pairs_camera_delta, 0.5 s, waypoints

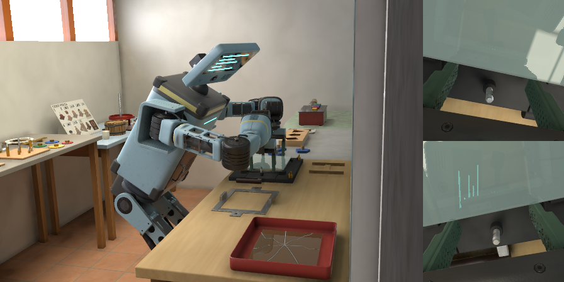R 207 111 1932, 7 95 31, 95 2 -30, 80. L 280 62 2167, 1 100 8, -95 -2 30, 80. Base. Camera 533, -4 -98 -19

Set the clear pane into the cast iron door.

R: position x=+3 y=+3 z=+16 rotation rx=+3.3 ry=-0.1 rz=-1.1 grip=-1 | L: position x=-5 y=+9 z=-14 rotation rx=-3.3 ry=+0.1 rz=+0.7 | base forward=+0 left=+0 turn_left=+0.0
